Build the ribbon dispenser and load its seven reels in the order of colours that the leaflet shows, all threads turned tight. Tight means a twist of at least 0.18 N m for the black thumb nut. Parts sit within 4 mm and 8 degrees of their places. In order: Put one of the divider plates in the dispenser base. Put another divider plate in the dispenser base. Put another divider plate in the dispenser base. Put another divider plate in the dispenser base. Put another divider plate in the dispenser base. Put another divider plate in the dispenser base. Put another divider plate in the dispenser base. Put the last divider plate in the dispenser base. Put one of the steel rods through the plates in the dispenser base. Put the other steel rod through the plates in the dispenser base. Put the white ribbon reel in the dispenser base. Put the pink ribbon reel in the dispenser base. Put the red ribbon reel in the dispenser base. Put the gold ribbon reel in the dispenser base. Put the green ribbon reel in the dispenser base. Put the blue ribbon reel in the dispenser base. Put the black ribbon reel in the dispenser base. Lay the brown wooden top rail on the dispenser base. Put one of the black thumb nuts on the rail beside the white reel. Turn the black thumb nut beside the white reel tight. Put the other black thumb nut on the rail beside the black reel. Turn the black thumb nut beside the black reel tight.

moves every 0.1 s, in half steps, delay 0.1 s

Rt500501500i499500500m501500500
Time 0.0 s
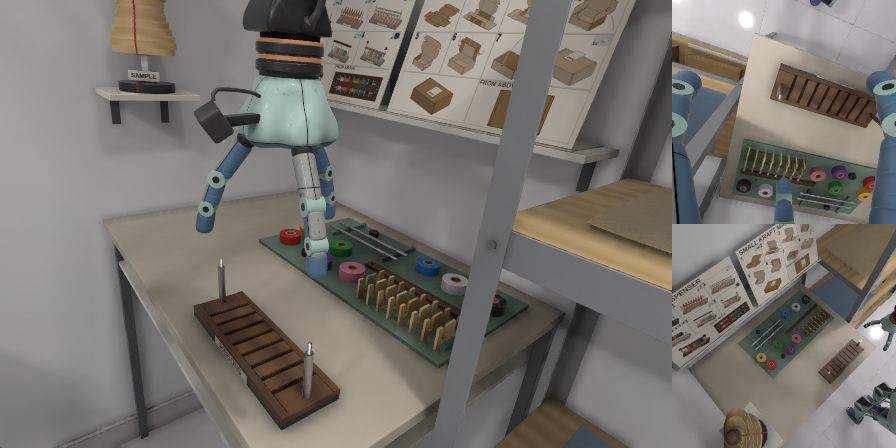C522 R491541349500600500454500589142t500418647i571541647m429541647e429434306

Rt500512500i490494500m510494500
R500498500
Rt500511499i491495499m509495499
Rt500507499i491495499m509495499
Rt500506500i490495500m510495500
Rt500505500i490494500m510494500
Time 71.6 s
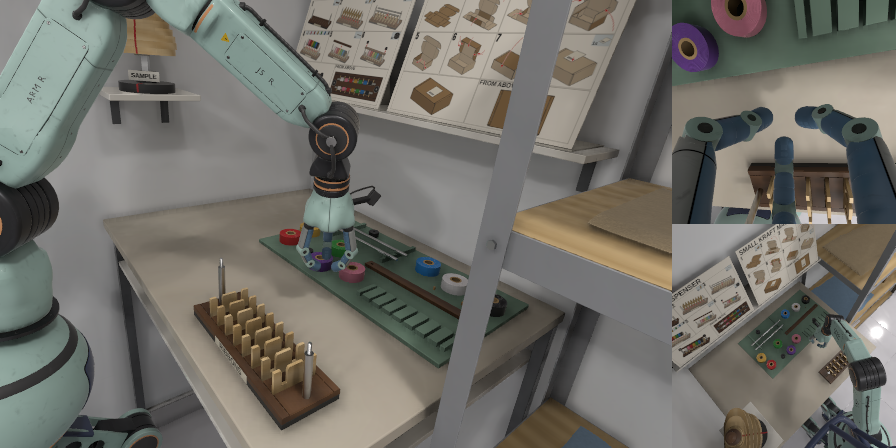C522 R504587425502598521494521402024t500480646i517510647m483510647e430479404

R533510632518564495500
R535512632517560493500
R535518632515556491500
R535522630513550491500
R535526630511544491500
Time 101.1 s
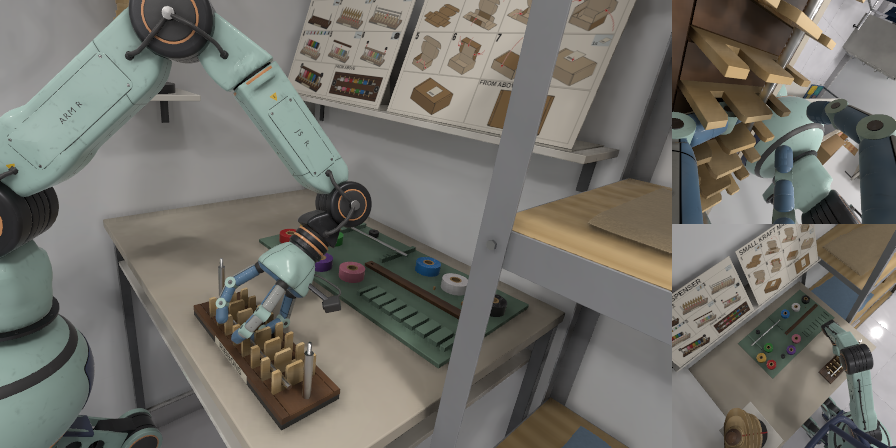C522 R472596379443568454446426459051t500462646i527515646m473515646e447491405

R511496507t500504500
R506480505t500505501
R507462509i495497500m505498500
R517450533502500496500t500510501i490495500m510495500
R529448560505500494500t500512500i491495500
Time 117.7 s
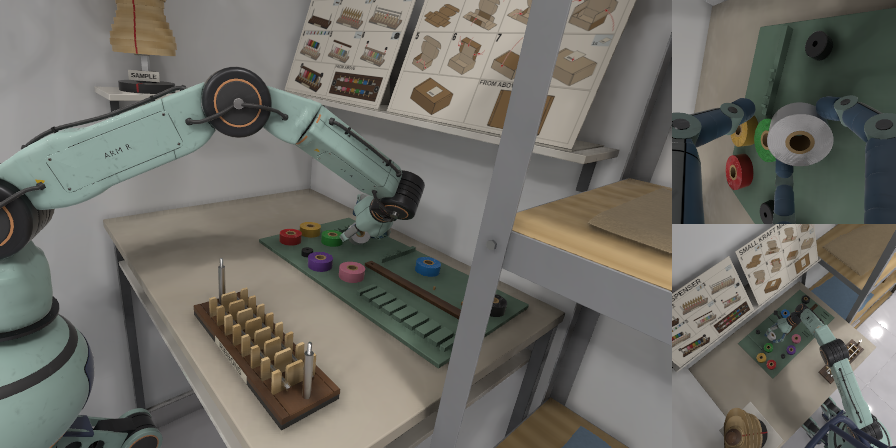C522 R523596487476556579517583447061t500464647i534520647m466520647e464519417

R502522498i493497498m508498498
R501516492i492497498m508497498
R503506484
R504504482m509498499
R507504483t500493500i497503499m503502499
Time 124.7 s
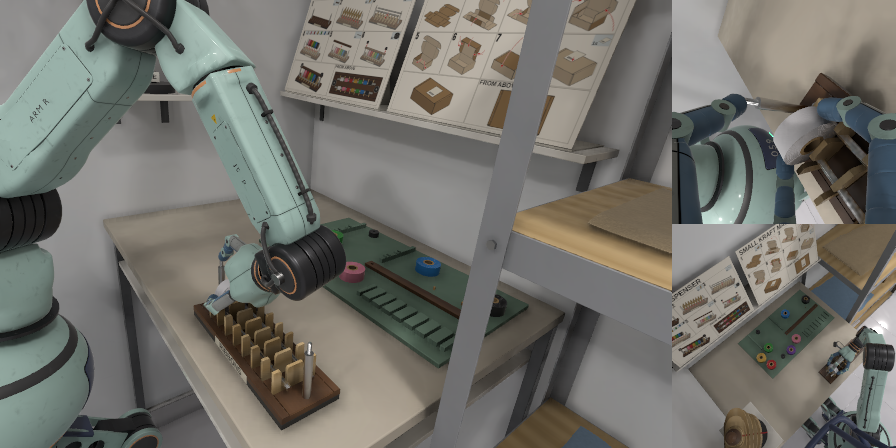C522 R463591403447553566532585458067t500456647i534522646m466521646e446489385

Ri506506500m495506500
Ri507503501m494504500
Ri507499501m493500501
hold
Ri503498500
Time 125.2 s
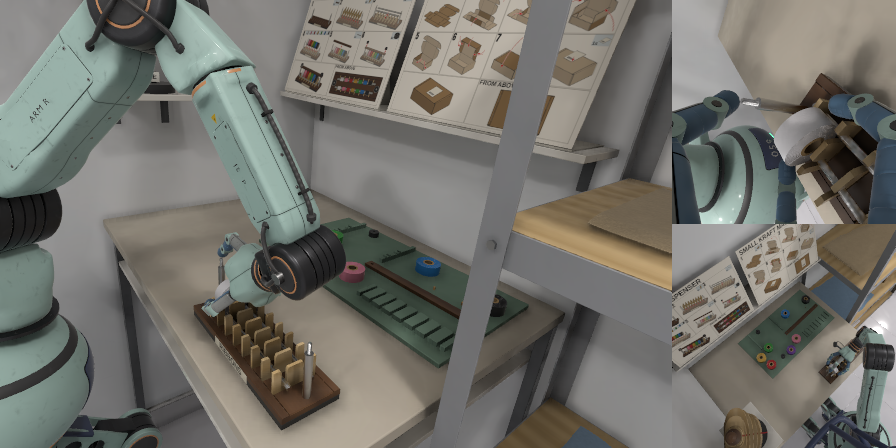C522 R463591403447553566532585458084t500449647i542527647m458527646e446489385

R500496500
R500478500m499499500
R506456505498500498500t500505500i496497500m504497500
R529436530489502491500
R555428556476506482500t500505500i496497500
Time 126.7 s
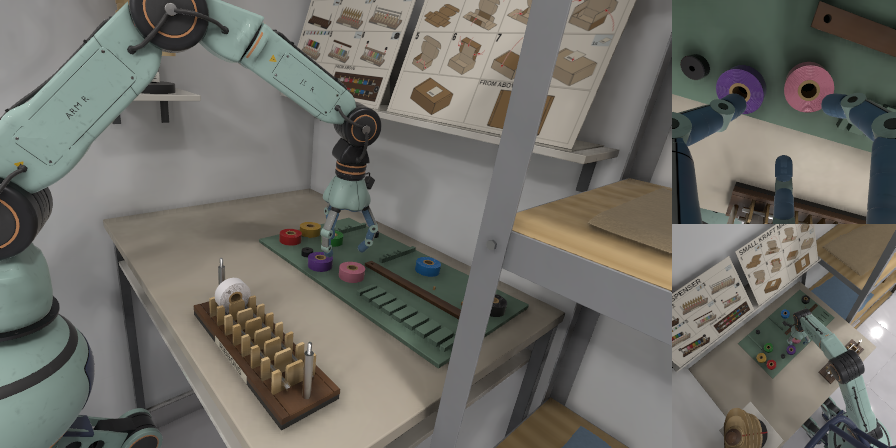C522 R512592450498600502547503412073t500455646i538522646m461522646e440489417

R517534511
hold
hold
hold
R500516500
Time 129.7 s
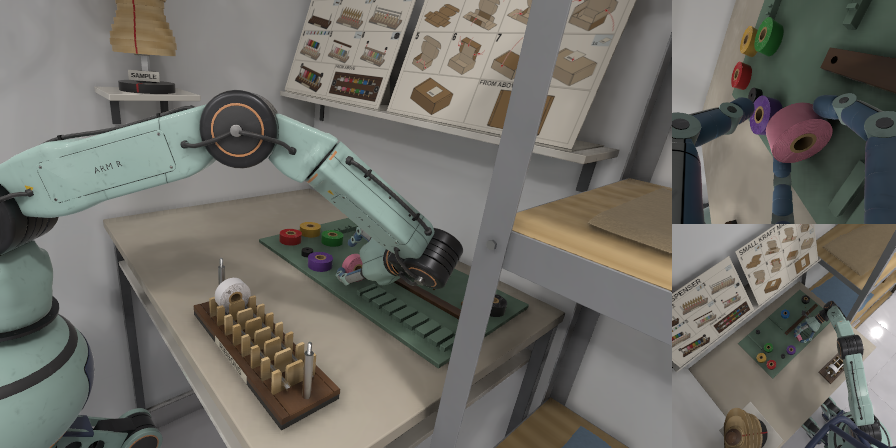C522 R519599445459545579521589460062t500461647i534518646m466518646e470524397

R500500500i506508500m493508500
Ri506502500m494502500
Ri504499500m496499500
R500500500498500498500m498497500
R498496504485500491500
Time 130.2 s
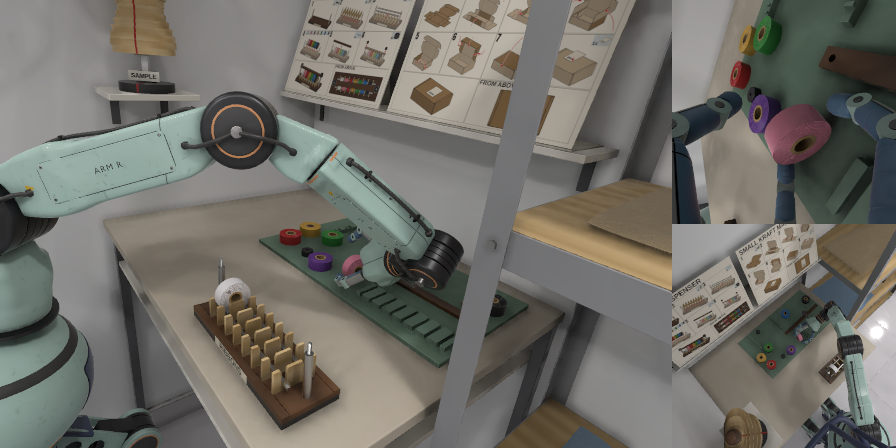C522 R520599445459546579521589460081t500452647i541525646m459526646e471525397

R495490508471500484500
R493488511462500481500i500499500
R495488508464500483500
R499492506477500490500
R500498502
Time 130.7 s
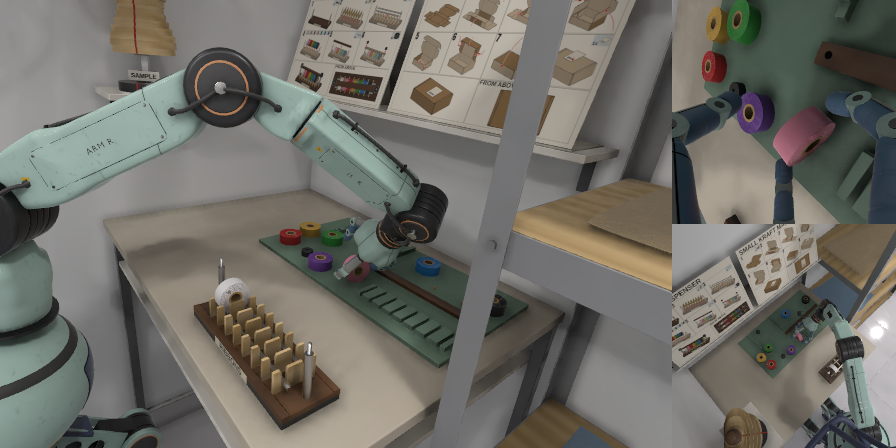C522 R519597447467569564532572439081t500452647i542524646m458524646e464512402

hold
hold
R500500498t500506500i495497500m505497500
Rt500503500i496498500m504498500
R500500498t500513498i484491497m516491497
Rt500505500i496498500m504498500
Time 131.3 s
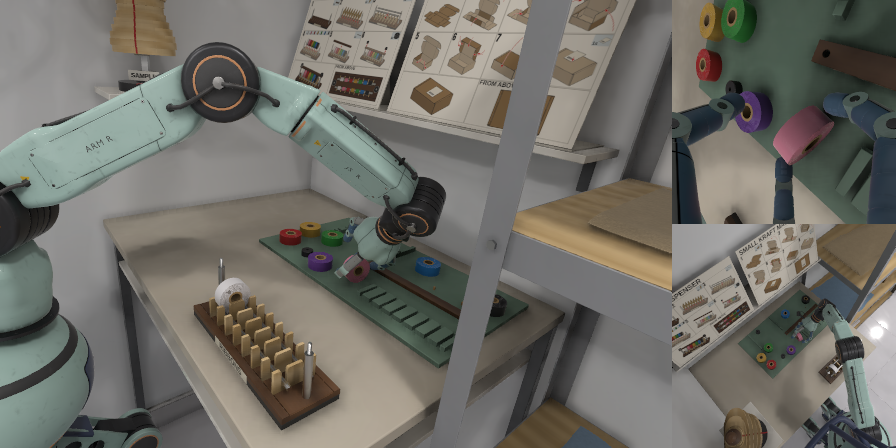C522 R519597446467571563533571437074t500455647i539522646m461522646e463511403

Rt500505500i496498501m504498501
Rt500504499i492497499m508497499
Rt500515495i479488493m521488493
R498498500t500522492i470483487m530483487
R494480495t500514496i476488491m524489491
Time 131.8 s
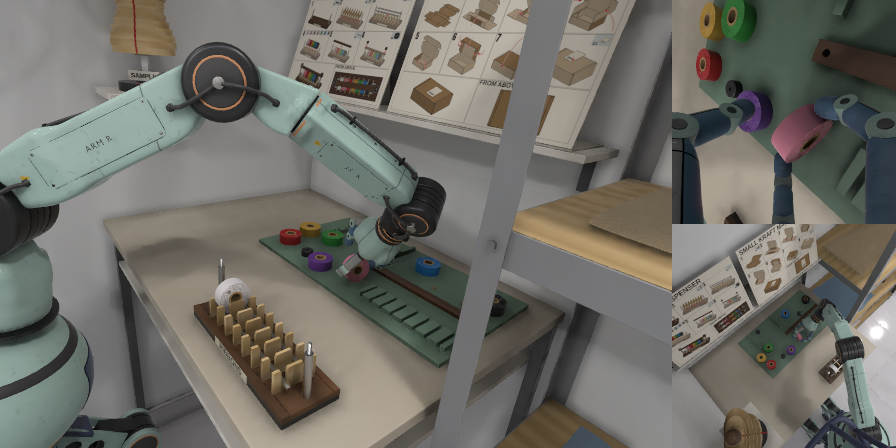C522 R519597446467571563533571437056t500466645i533517646m467517646e463511403

R487456487502500500500t500489505i500505502m499505502
R469432468504498500500t500482506i500511502m499509502
R454420450506496501500i499512502m499510502
R443418439508494505500t500495501m501508501
R436420433509492507500i498504500m503507500
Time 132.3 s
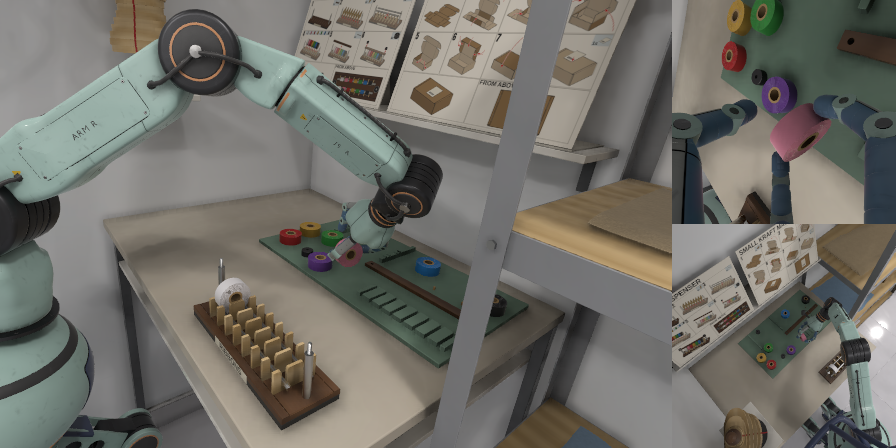C522 R512584440467569564534572440060t500464646i534519647m465517647e456500400

R432426429511490507500i497501499m504504500
R430430428511490509500
R430438426511490511500i496498499m504499499
R427448422513490509500m505498499
R423460416513490509500i496497499m505497499
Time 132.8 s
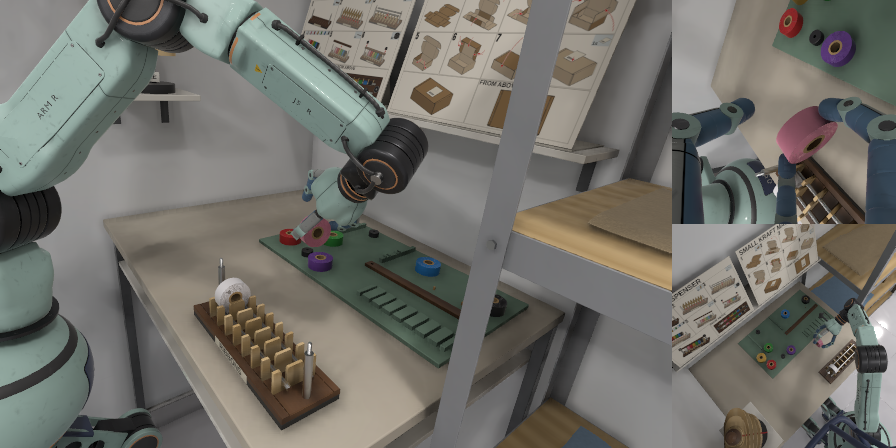C522 R494564421458560568533580449063t500463647i534523647m466524647e444487392

R421476414511490511500i495497499m505496499
R423510420511490511500i495496499m505496499
R430546426511490509500i494496499m506496499
R451582446509490507500
R473600466505492508500m506497499
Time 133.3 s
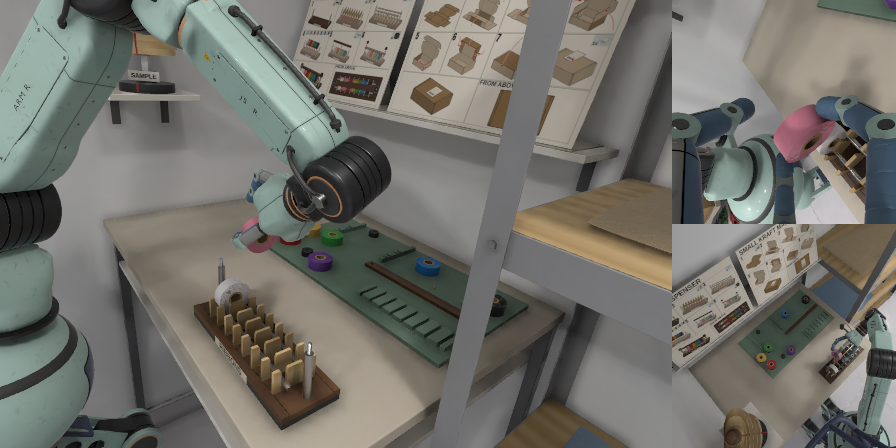C522 R474563400449549571530587461061t500463647i534519647m466520647e439483385

R487590483i493498499
R493568493500498502500m507497499
R498536498
Ri493498499m507498498
Ri492498499m508499498
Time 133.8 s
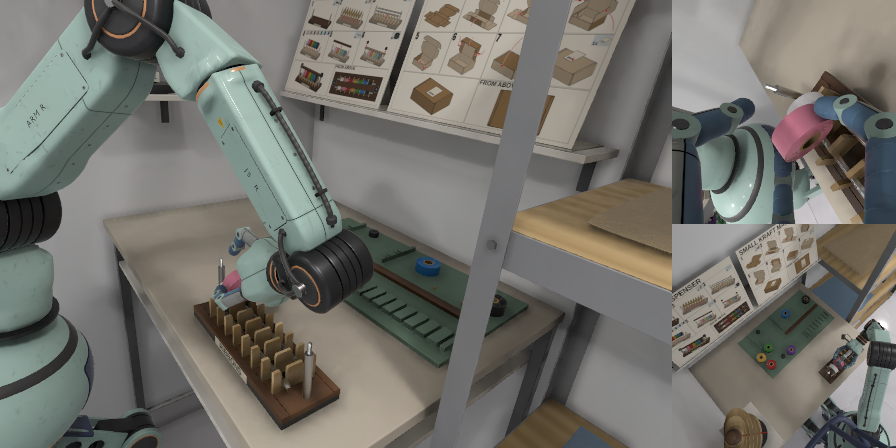C522 R469582395445545570528589465059t500463647i534518647m466518647e449492379

hold
hold
R504506496506500505500i491499498
R507512493513500511500
R508512495511500509500i490499498m508500498
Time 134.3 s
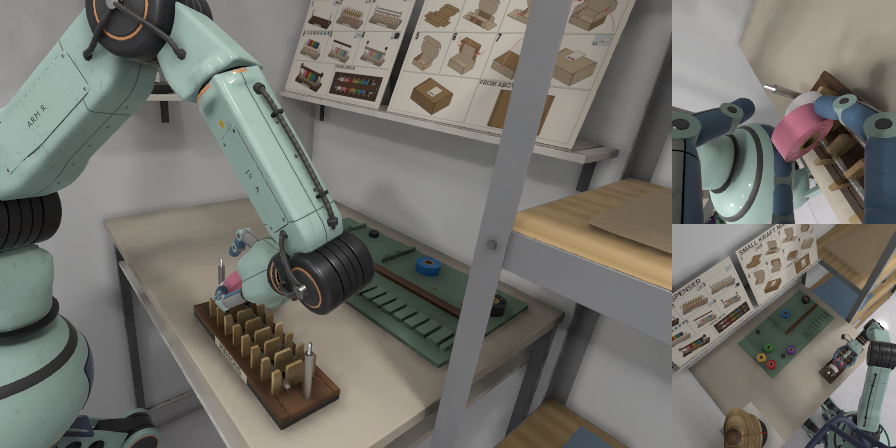C522 R470583395444543571527590466059t500463647i534518647m467518647e450493379

R504510498
R500508498498500498500m509500498
R500508498492500495500
R496510504485500489500m510500499
R491512513478500482500i490499498
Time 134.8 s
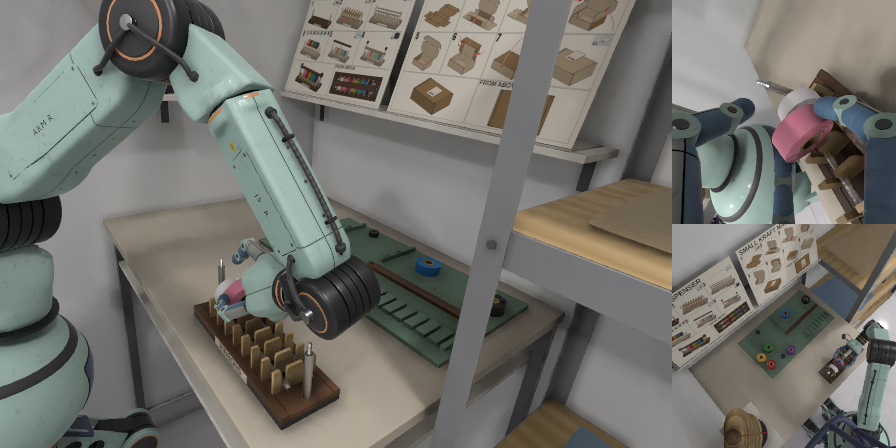C522 R471586394443541572525591468059t500463647i533519647m467518646e453497377

R489516515474500478500
R489518513474500480500
R493516509481500486500i489498497m511498498
R496512504489500491500
hold
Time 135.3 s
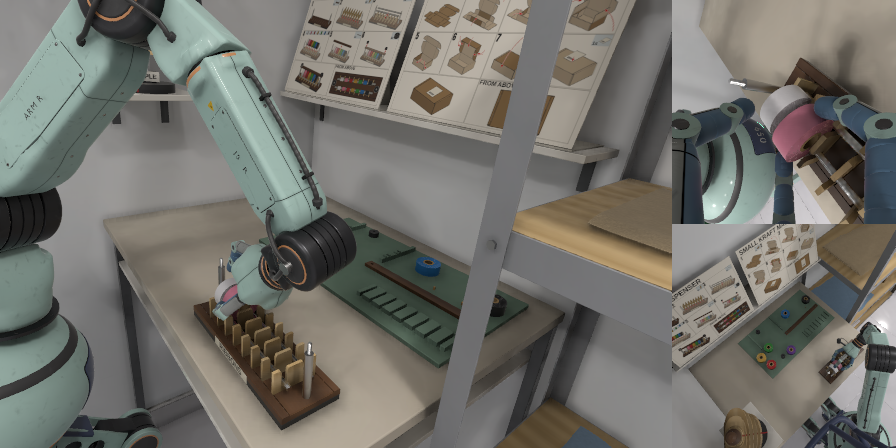C522 R468590397452563561539578451059t500463647i533519647m467519647e444488384

hold
hold
R500502502i488499497m512499497
R498500504t500494500i494502498m507502498
R496500504t500491500i498505499m503504498
R496500504t500494500i496504499m505503498
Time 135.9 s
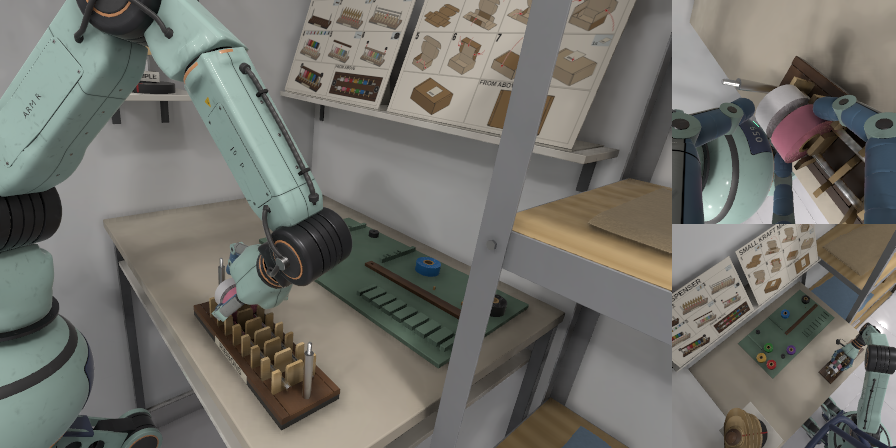C522 R468591397453565560540576449060t500462647i533518646m466519647e443487385

Rt500490500i504508500m497507499
Rt500493500i506507500m495507500
Ri508507500m493507500
Ri508502501m493503501
Ri506499501m494499501
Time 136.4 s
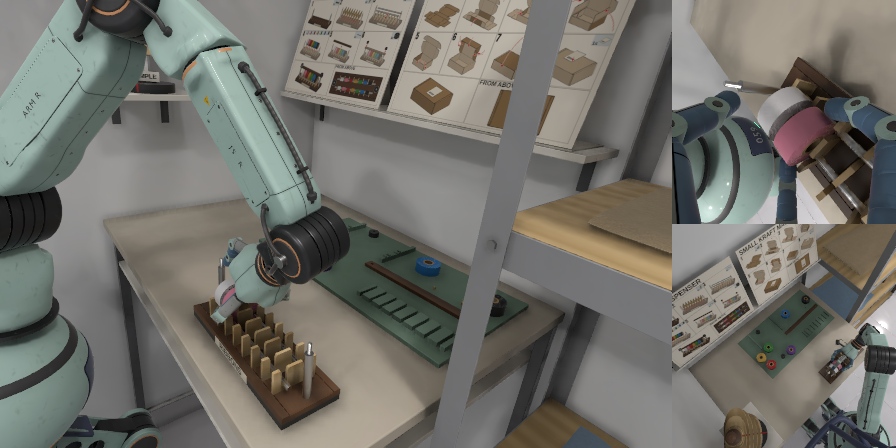C522 R468591398453565560540576449080t500450647i538527646m462527646e443487385

R500496500
R500480502
R501460510498502500500t500505500i496497500m504496500
R503446542494504497500m504497500
R507444580489504491500t500505500i496497500m504497500
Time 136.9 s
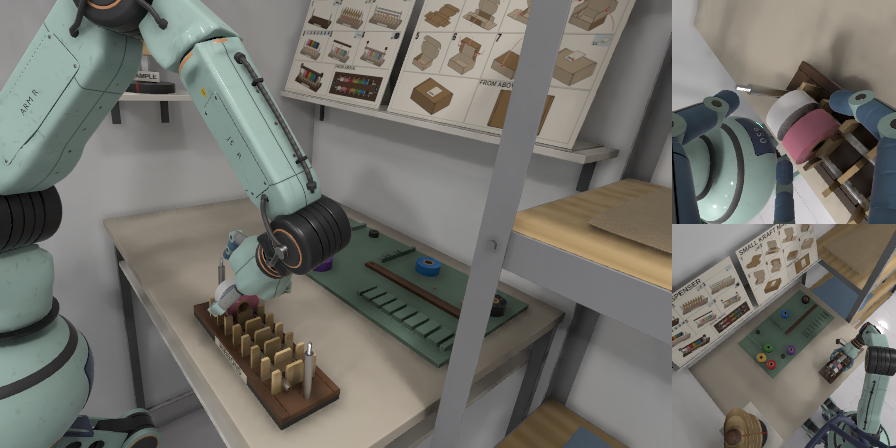C522 R468587399453565560540576449085t500450647i544526647m457526647e440484386

R509458610483506485500t500503500i496497500m504498500
R510476626476510482500t500509498i489493498m511493498
R511490630472512480500t500501500i499499500m501499500
R511500632470514478500m498501500
R513506631468516479500t500496501
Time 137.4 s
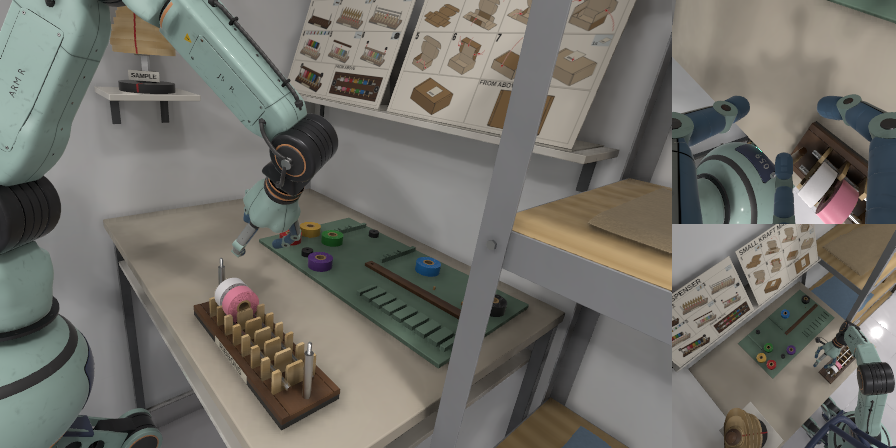C522 R471578427466581549545559433063t500459646i534520646m466519646e422474400

R513510631466516477500
R515516631464516477500t500499500i501501500
R513522633466516479500
R513526631468514483500
R515532629471512484500
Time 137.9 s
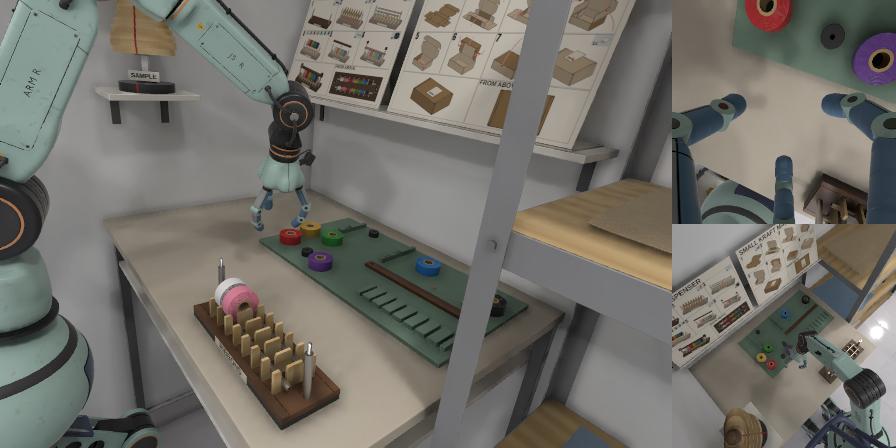C522 R475582462489597522543524413073t500455647i539522647m461522646e418474412

R515542627475510486500
R514550617479508488500
R509554580487506493500
R506550544496502496500
R503530516
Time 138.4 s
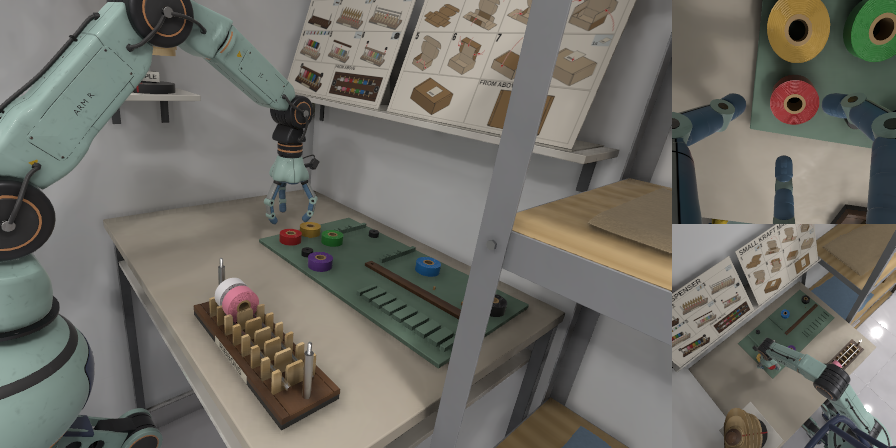C522 R478593491500600500537500407074t500455647i539522647m461522646e427489433

hold
R500502500
hold
R500504498
R502516498
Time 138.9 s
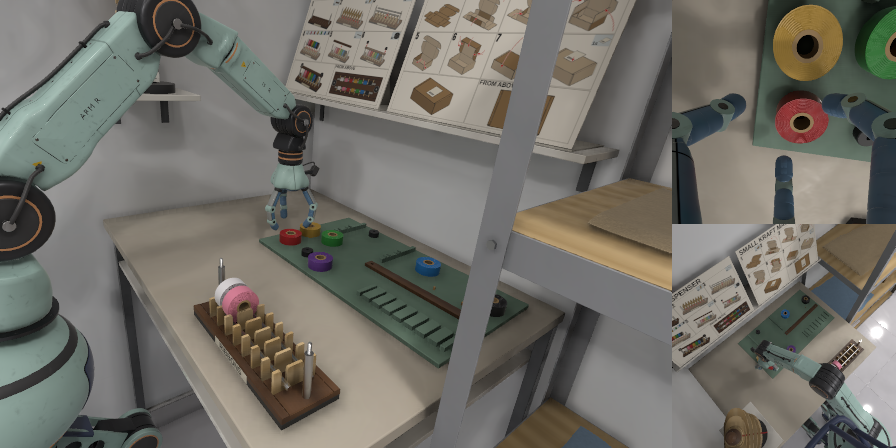C522 R478597493500600500537500407074t500455647i539522647m461522646e428491436

R504528500t500505500i496497500m504498500
R502536500
R500534500t500505500i496497500m504498500
R500522500t500505500i495498500m504498500
Ri496498500m504498500
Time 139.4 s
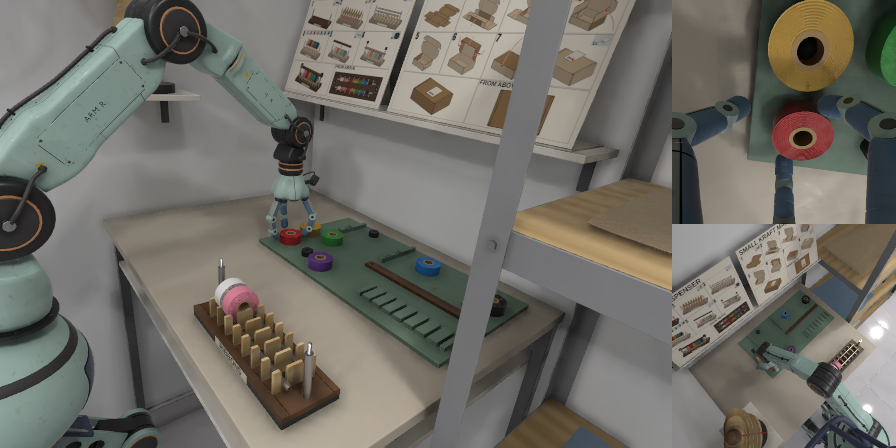C522 R478604493500600500537500407066t500460647i536520647m464521646e430494438

Rt500506498i492496498m508496498
R502496498t500512496i483491494m517490495
R507478489504500502500t500516495i477488491m523487492
R516458477512498505500t500510497i481491494m519491494
R536448445529492514500t500491503i500504501m502503501
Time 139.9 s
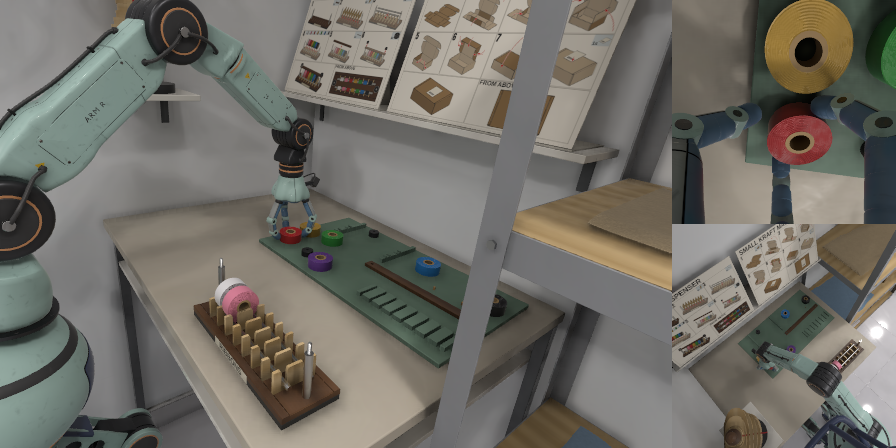C522 R479604492500600501537501407050t500473643i533514645m466514646e430493437

R555454415546486522500t500486504i501506502
R566464402556484527500t500488504i500507502m502505502
R570476404563482531500i497506501m504505501
R571486408565482535500t500499500i495505500m504504500
R573494408563482535500m505503500
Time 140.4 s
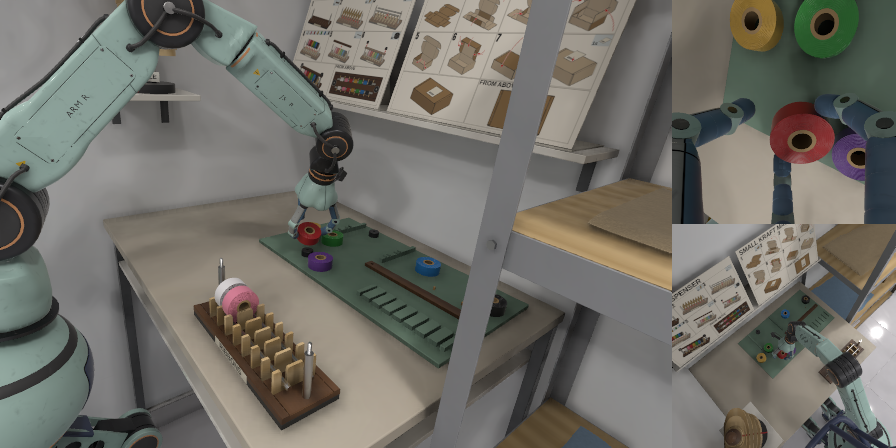C522 R493592473478589541542546422061t500463647i535519647m466518648e439489418

R576504403559482535500i494501499m505501499
R574516404553482536500i494499499
R556528423536488527500i494498499m506498498
R534536449519494514500i493497499m506497498
R514534477509496507500i493496498m507497498
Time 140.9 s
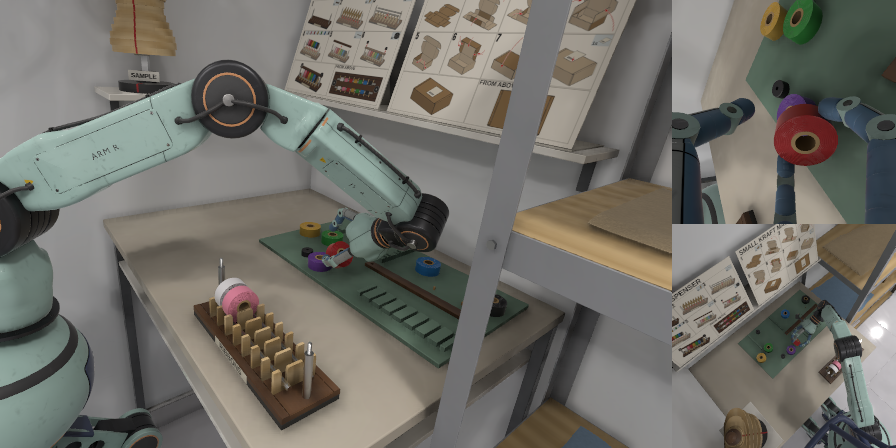C522 R511593449449549570530587461063t500463646i534522647m466522648e467518402

R505528494i492496498m507497498
R505518494i492496498m507497498
R509508489i492498499m508498499
R511506485i491500499
R511506487498500500500t500493500i498505499m502505499
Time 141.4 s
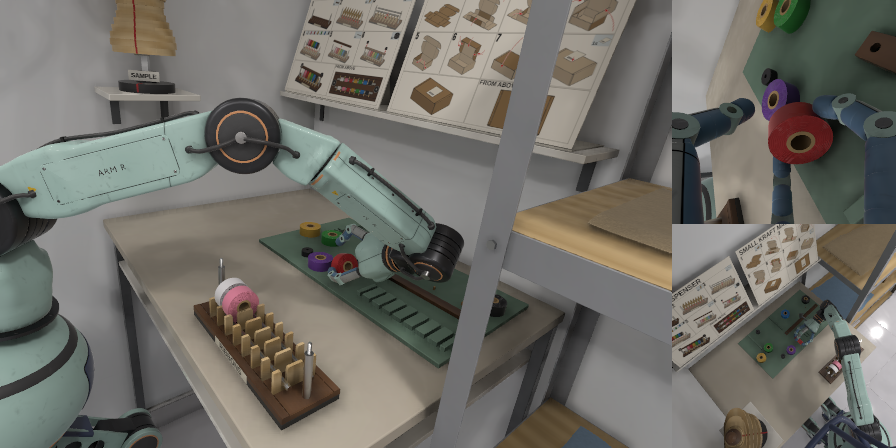C522 R514598445446545571528589465059t500463646i534516646m466517646e471527399

R505504492t500488501i504509500m497509500
Rt500489500i505509499m495509499
Rt500494500i506508500m495508500
Ri506502500m494502500
Ri504499500m496499500
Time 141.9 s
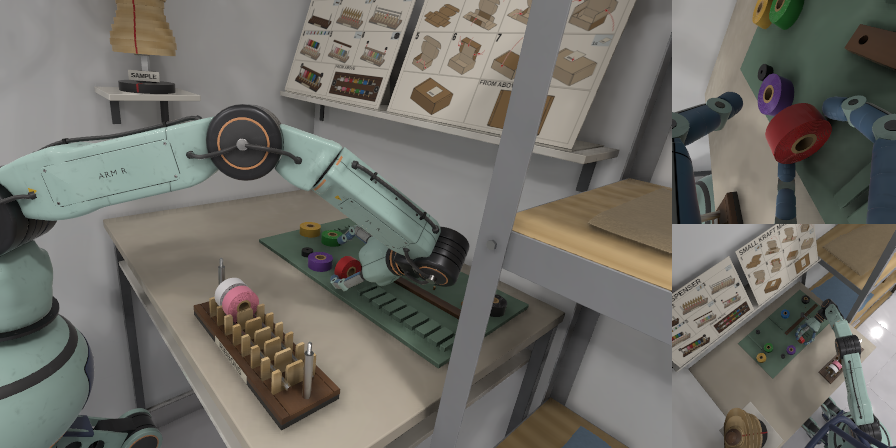C522 R515599443446545571528589464077t500452647i538525646m462526646e472529398

R500500502498500498500i503498500
R498496504487500489500m499499500
R495490506474500480500
R493488509468500475500
R493488509468500477500
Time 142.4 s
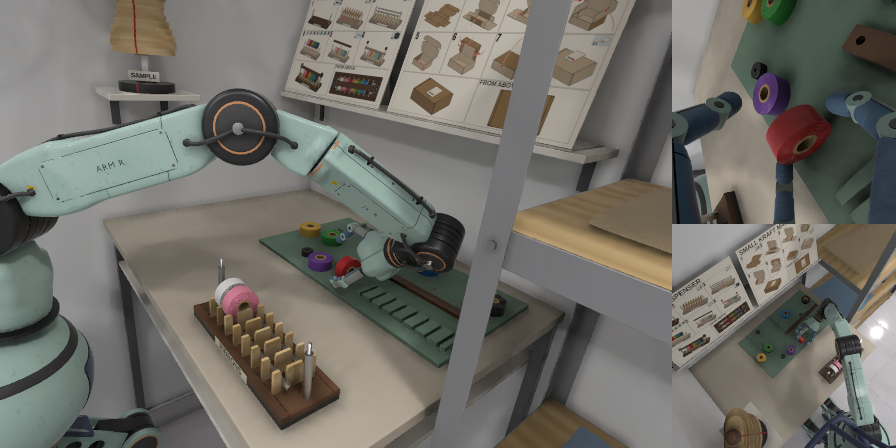C522 R515598444450556566534583456081t500452646i542524646m458525646e469522400

R496492504479500486500
hold
hold
R500502500500498500500t500506500i495497500m505496500
R500504500t500503500i496498500m503497500
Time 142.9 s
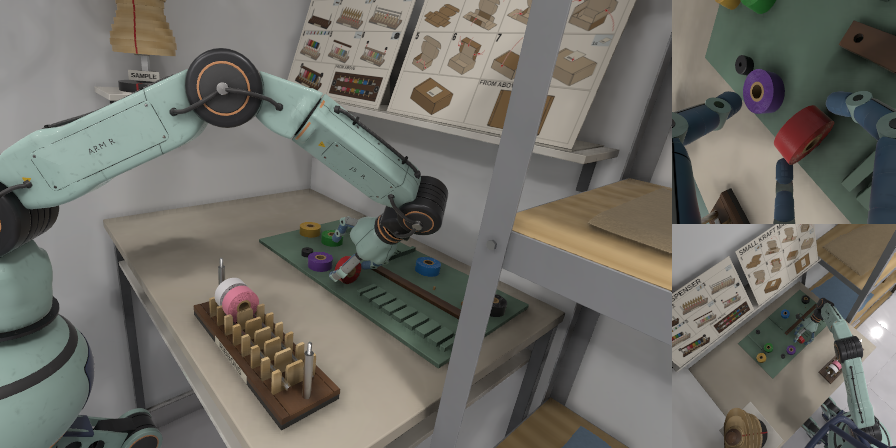C522 R514597444457571556543571444081t500452646i542524646m458525646e464512404

R500504500500498500500t500513498i484490497m516490497
Rt500505500i496498500m504498500
Rt500504501i496498501m504498501
Rt500503500i494498500m506498500
Rt500514496i480489494m520489494
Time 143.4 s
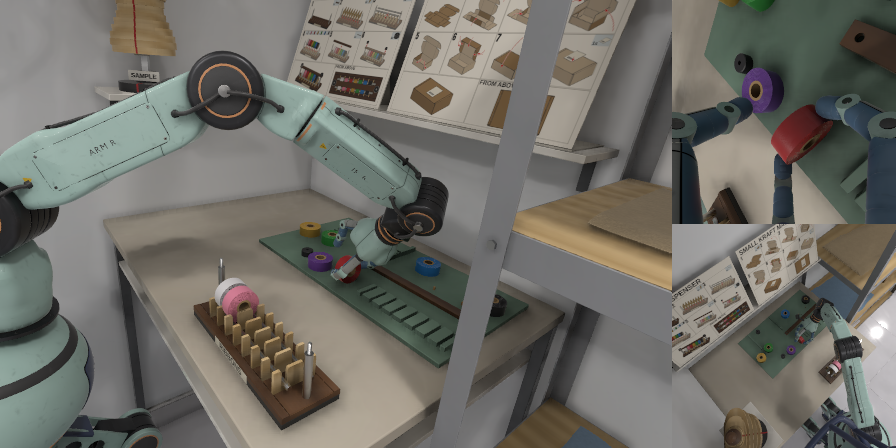C522 R514598444456571556544571445063t500461646i535519646m465519646e464513404

R500496498t500524491i469483486m531483486
R496478494t500516495i474487490m526487490
R489458487t500489504i500505502m500505502
R475436468502500502500t500481507i501509503m499509503
R462420449504500504500i501509502m499510502
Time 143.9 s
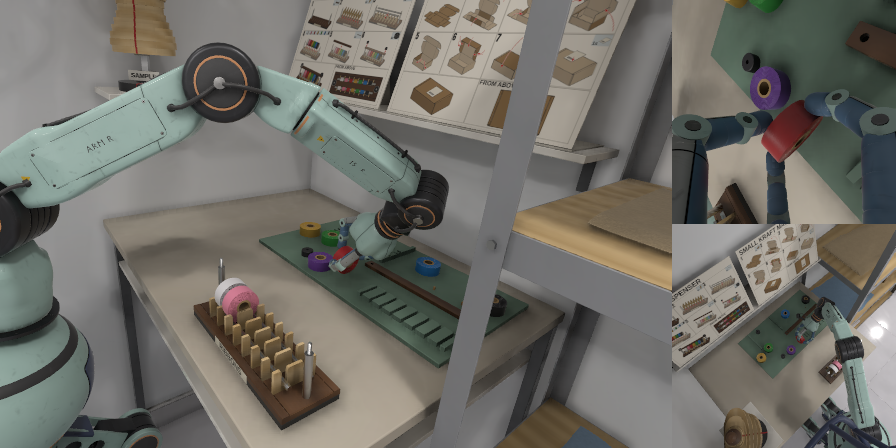C522 R513593443457571556544571445044t500478642i533510645m467509645e462510403

R452416434506500505500t500495501i498507500m502507500
R448420428509498507500i497506500m503506500
R446426424511498509500i496504500m504504500
R443430422511498511500i496502499m504502499
R441436417511498511500i496499499m504499499
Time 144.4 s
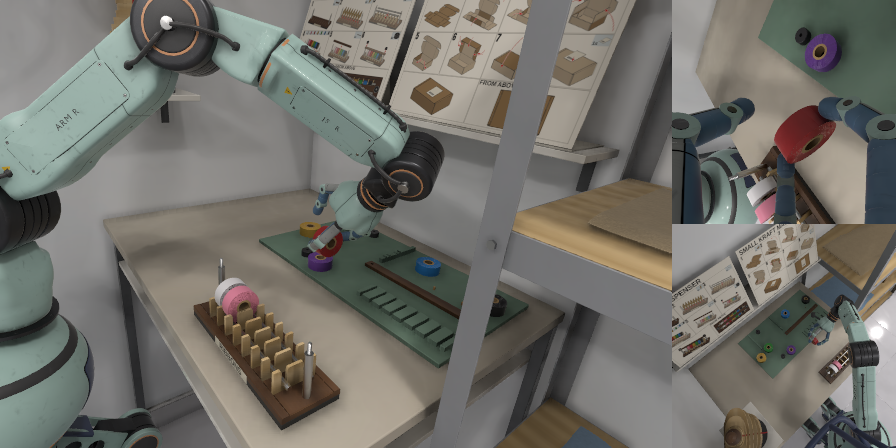C522 R501572426454565561541576450064t500463647i534523648m466523648e451494395

R439446415511498511500i495498499m504498499
R434460409511500511500i495497499m505497499
R434478409511500511500i494496499m505496499
R439514413511498509500m506496499
R443548420511498509500i494496498m506496498
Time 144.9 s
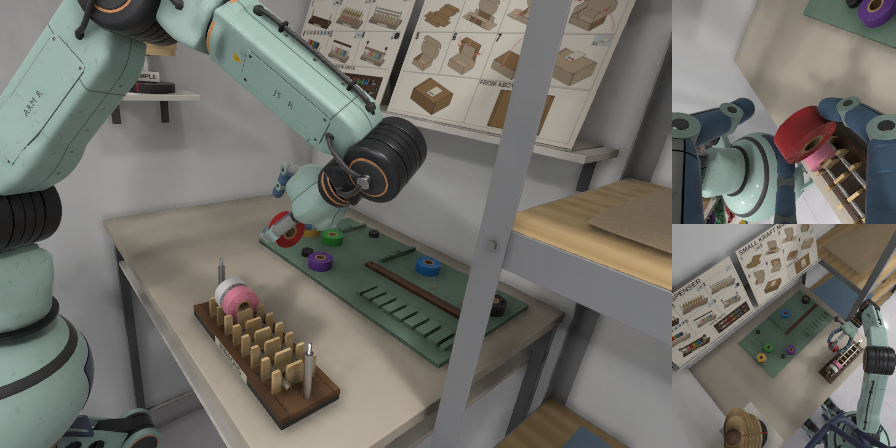C522 R484559403449554567533584458062t500463647i534522647m466522647e442485386

R459582441509498509500m507496498
R479598464505498508500i494497498
R491588483502498504500i493497499
R496564494i493498499m507498499
R498534500m508498499
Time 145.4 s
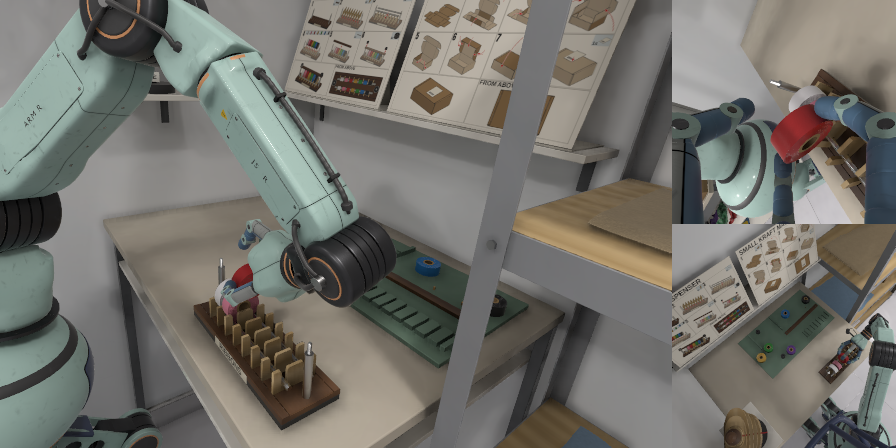C522 R474578390446545571528589464060t500463647i534518646m466518646e449493377

Ri492498499
hold
Ri492499499m509499499
R502500498
R504508496506500505500i491499498
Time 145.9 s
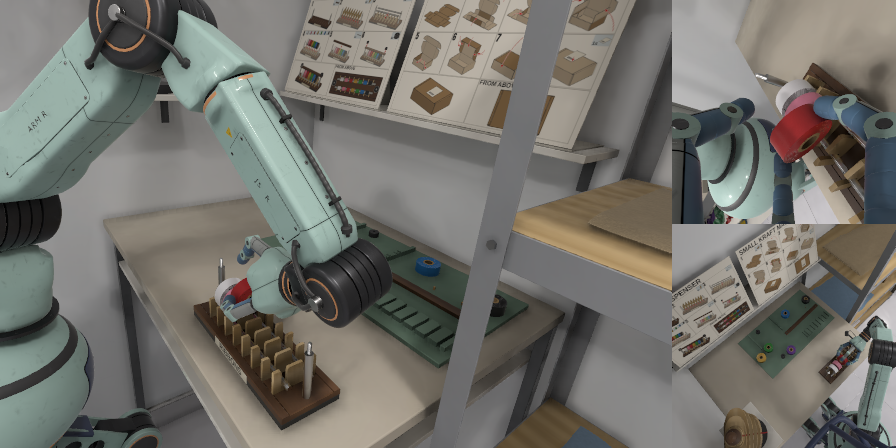C522 R474583390445546570528589464059t500463647i534518647m466518647e451495376

R505514494511500511500
R506514496509500509500i490499498m510499498
R504510498
R500508500498502498500
R500508500492502495500
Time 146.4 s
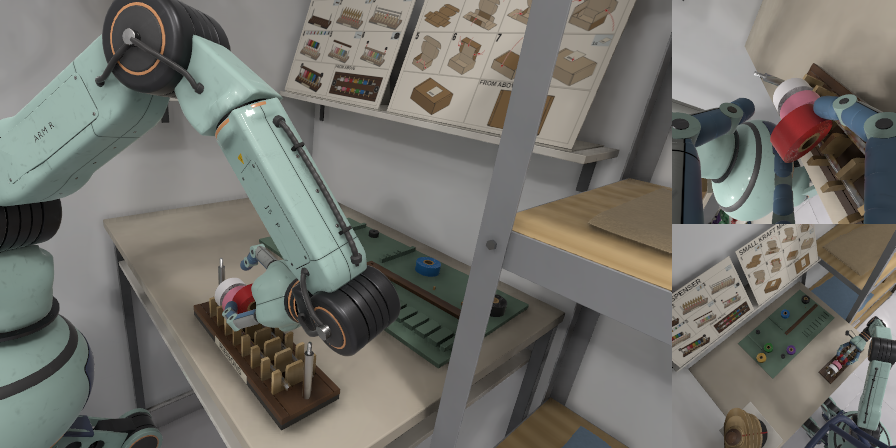C522 R475585389443538573523592469059t500463647i533518647m466518647e455501374

R496510504483500485500i490499498m511499498
R491514513474498478500i489500498
R487516517470500476500
R487518515470500476500m511499497
R493514509479500484500m512499497
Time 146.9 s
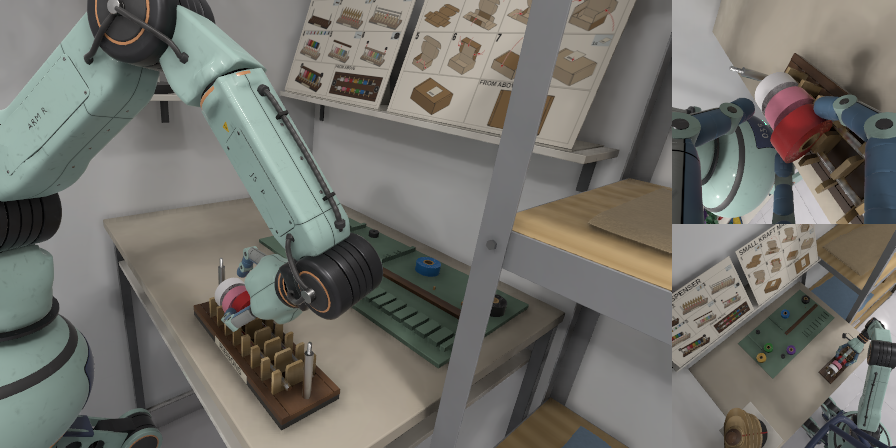C522 R474589391450558564535581454059t500463647i533518647m466519647e449492379

R498510504487500491500i489499498
R500506500494500497500
Ri488499498m513498497
hold
hold
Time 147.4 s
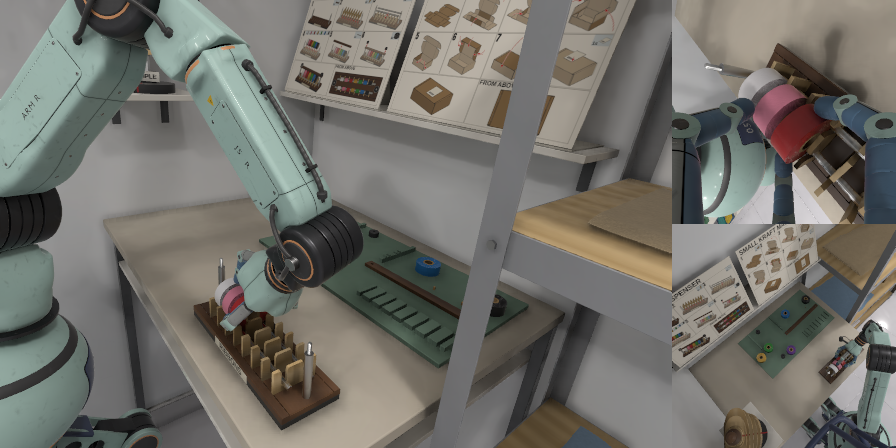C522 R473592391455569557542573445059t500463647i533518647m467519646e444488383

hold
Ri487499497
hold
Rm513499497
Ri486499497m514498497
R498502502
R498502504t500491500i494504498m506503498
R496500504i495505499m505504499
R496500504i496506499m504505499
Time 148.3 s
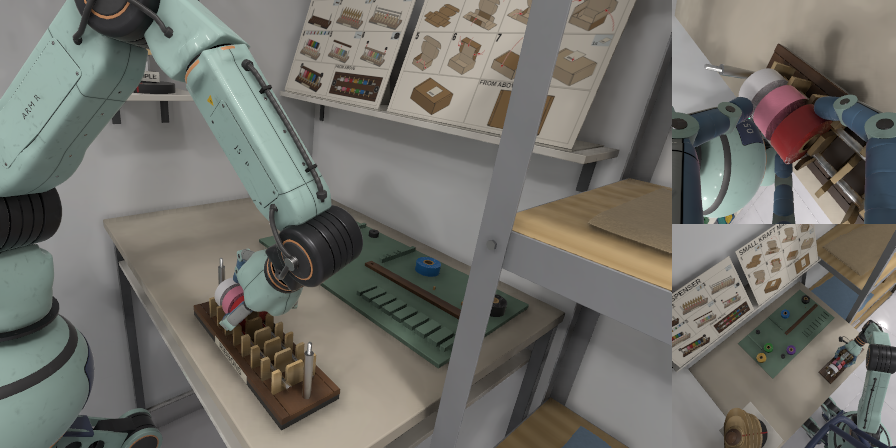C522 R473592392455569557542573445063t500459647i533519646m466519646e444488383

Rt500492500i502508500m498507500
Ri504507500m496507500
Ri505507500m494506500
Ri506505500m493503500
Ri505504500m493499501
